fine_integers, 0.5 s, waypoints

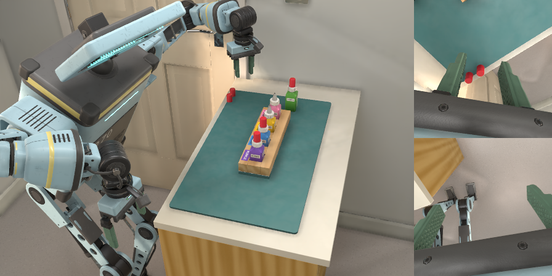R 385 -314 194, 0 0 -100, 0 -100 0, 110. L 346 489 190, 0 0 -100, -67 -74 0, 43. Base. Camera 982 -934 1074, -40 69 -60, 89 45 -6
38495,-31398,19444,31413,-13,58,11000,34645,48919,19033,-29337,11227,1,4308,0,0,0

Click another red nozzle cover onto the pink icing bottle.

38458,-31384,19467,31412,-14,65,11000,24716,59249,7336,-29245,11502,18,3508,4,-1,1
